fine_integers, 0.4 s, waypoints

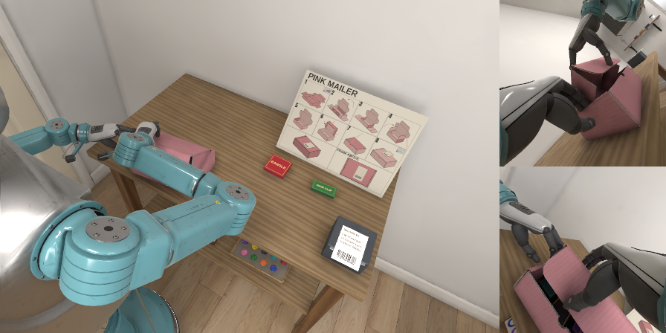R 450 53 137, 28 13 -95, 86 42 31, 74, tips 15 2 125, 21 91 126, 4 91 125. L 464 154 71, 42 -59 -69, -41 56 -72, 25, tips 15 -27 124, 21 -67 126, 5 -67 125. Base. Camera -12 -475 841, 60 25 -76, 47 -88 8
45000,5334,13662,15666,25003,3915,7437,1454,152,12462,2079,9102,12584,442,9075,12547,46370,15365,7110,-8299,25543,-10961,2542,1522,-2655,12424,2117,-6724,12565,455,-6670,12475,0,0,0

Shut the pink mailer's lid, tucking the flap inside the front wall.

45437,5362,13247,15630,24951,3977,7257,1554,252,12462,2076,9104,12585,444,9093,12548,46319,15271,6560,-8281,25571,-10882,2589,1520,-2683,12496,2125,-6692,12526,458,-6684,12477,7,0,-1
